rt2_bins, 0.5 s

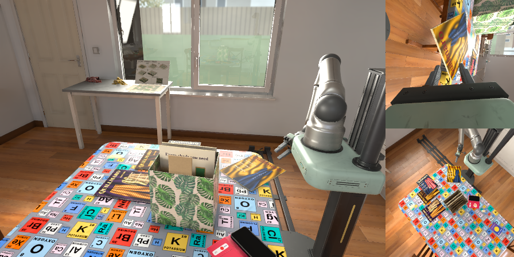R 157 -194 52, 76 42 -49, 44 21 87, 46. Base. Camera 462 968 691, 13 -90 -40, -99 -15 0

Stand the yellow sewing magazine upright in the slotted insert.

0 128 132 124 127 120 134 148 128 128 128
